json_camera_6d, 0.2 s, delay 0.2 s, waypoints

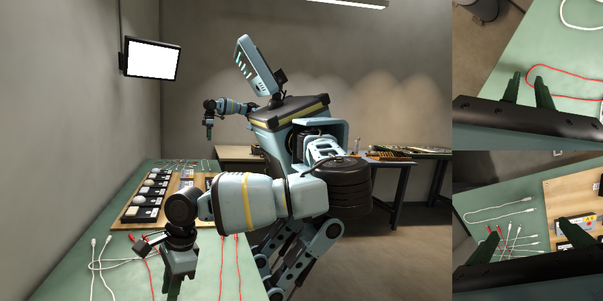R -114 -86 1444, -5 98 21, 14 21 -97, 110. L -126 317 491, -20 97 12, -49 -21 85, 27. Base. Camera 443, 5 -98 -21
{"right": {"position": [-0.114, -0.086, 1.444], "rotation": [0.989, 0.019, 0.150, 0.142, 0.215, -0.966], "gripper": 0.110}, "left": {"position": [-0.126, 0.317, 0.491], "rotation": [-0.850, -0.110, -0.516, -0.487, -0.209, 0.848], "gripper": 0.027}, "base": [0.000, 0.000, 0.000]}

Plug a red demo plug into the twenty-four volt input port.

{"right": {"position": [-0.113, -0.087, 1.444], "rotation": [0.989, 0.019, 0.149, 0.142, 0.216, -0.966], "gripper": 0.110}, "left": {"position": [-0.124, 0.250, 0.481], "rotation": [-0.881, -0.179, -0.438, -0.399, -0.213, 0.892], "gripper": 0.027}, "base": [0.000, 0.000, 0.000]}
